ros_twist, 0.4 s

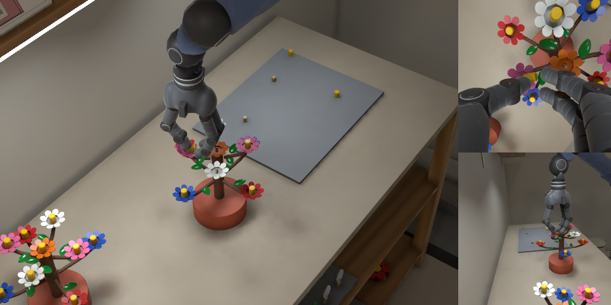R 837 92 231, 1 0 -100, -100 -6 -1, 11, tips 0 -17 175, 15 18 178, -15 17 178. Base. Camera 306 1153 1390, 27 -65 -71, -93 -36 -3

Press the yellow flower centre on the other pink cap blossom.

twist: {linear: {x: -0.002, y: -0.001, z: -0.015}, angular: {x: 0.00, y: 0.00, z: 0.00}}
gripper: {position: 0.017}
thumb: {thumb_x: 0.000, thumb_y: -0.006, thumb_z: 0.002}
index: {index_x: 0.000, index_y: 0.000, index_z: 0.000}
middle: {middle_x: 0.000, middle_y: 0.000, middle_z: 0.000}
cmd_vel: {linear: {x: 0.000, y: 0.000}, angular: {z: 0.000}}
